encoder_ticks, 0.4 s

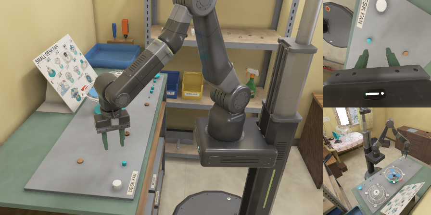R joints -32 36 91 -1 53 101, 494 194 960, 0 -1 -100, 93 36 0, 46. Torso joints 480. Base. Camera 338 989 1578, -1 -86 -51, -100 0 1
1682,2455,3083,2040,2655,3200,46,480,0,0,2048

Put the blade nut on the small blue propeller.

1569,2525,3032,2046,2635,3309,46,480,0,0,2048
